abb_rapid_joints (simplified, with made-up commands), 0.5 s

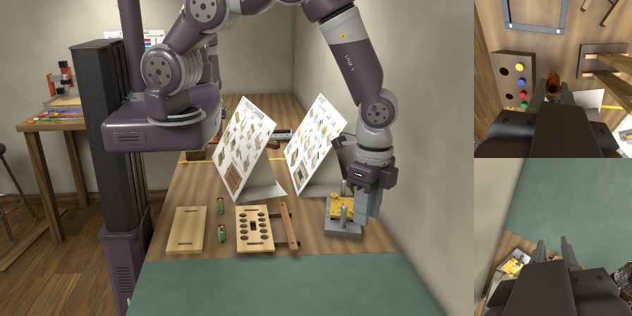R joints 22 42 21 90 1 28 26, 452 -342 1079, 0 0 -100, -75 -66 -1, 32. L joints 84 60 27 77 1 17 1, 107 597 946, 0 0 -100, 100 -9 0, 29. Torso joints 941. Base. Camera 188 -994 1488, 0 92 -39, 100 -2 -3
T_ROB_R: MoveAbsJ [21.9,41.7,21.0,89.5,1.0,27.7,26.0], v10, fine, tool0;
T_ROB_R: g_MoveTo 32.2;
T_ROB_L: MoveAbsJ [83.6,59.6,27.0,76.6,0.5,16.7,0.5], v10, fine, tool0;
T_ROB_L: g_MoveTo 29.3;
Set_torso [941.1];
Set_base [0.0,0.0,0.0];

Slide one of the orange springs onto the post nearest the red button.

T_ROB_R: MoveAbsJ [21.9,41.7,21.0,89.5,1.0,27.7,25.9], v10, fine, tool0;
T_ROB_L: MoveAbsJ [79.4,33.7,27.1,95.7,0.4,23.8,5.1], v300, fine, tool0;
T_ROB_L: g_MoveTo 18.4;
Set_base [0.1,-0.1,0.0];
